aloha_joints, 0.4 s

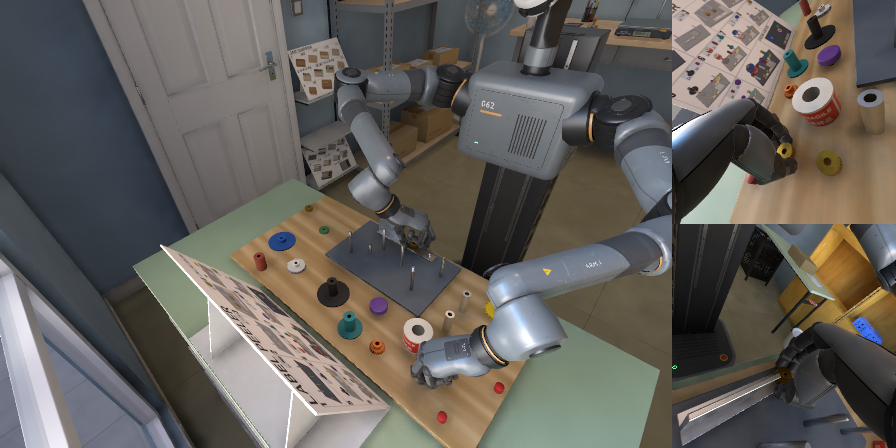R joints 83 60 -86 106 136 -63 -82, 450 -58 43, -5 7 -100, -62 78 8, 21, tips 11 29 123, 25 65 125, 6 67 124, -14 43 56. L joints 65 51 -63 72 96 -51 -25, 710 180 28, 0 0 -100, -61 79 0, 18, tips 17 -29 123, 25 -64 125, 6 -63 125, -14 -43 56. Torso joints 603. Base. Camera 1032 287 662, -52 -57 -64, -70 71 -6
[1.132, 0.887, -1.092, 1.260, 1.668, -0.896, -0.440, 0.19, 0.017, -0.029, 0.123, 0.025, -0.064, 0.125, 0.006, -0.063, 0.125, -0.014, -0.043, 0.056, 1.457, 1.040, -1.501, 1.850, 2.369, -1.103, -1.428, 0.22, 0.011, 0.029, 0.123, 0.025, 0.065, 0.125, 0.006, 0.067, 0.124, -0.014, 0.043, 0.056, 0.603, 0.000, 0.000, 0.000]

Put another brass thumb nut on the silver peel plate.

[1.132, 0.886, -1.092, 1.258, 1.669, -0.896, -0.442, 0.03, 0.019, -0.047, 0.117, 0.024, -0.056, 0.122, 0.006, -0.056, 0.121, -0.013, -0.043, 0.056, 1.481, 1.033, -1.518, 1.867, 2.336, -1.089, -1.383, 0.35, 0.015, 0.021, 0.123, 0.026, 0.072, 0.124, 0.006, 0.073, 0.124, -0.014, 0.041, 0.061, 0.603, 0.000, 0.000, 0.000]
